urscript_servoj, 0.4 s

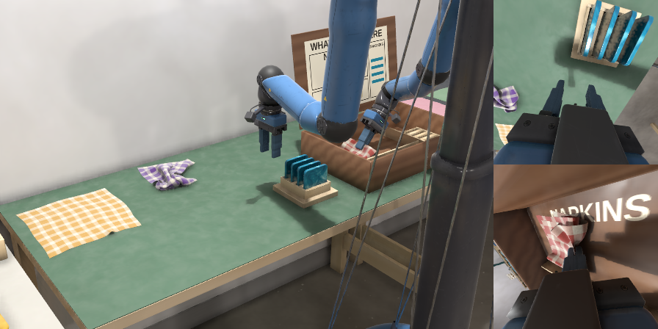R joints 27 17 50 34 -87 -34, 456 -268 840, 1 62 -79, -1 -79 -62, 2. L joints -8 -1 103 0 -102 -82, 427 164 953, 0 0 -100, -100 0 0, 44. Torso joints 845. Base. Camera -858 1213 1678, 73 -54 -42, -60 -80 -1
servoj([0.4719, 0.2937, 0.8802, 0.5907, -1.5171, -0.5955]) # right
rq_move(248) # right
servoj([-0.1462, -0.0140, 1.7951, 0.0027, -1.7788, -1.4272]) # left
rq_move(135) # left
set_torso([0.845])
set_base([0.000, 0.000, 0.0000])

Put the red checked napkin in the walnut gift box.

servoj([0.5194, 0.3950, 0.6550, 0.6278, -1.4816, -0.7013]) # right
rq_move(247) # right
set_base([0.000, 0.000, 0.0001])
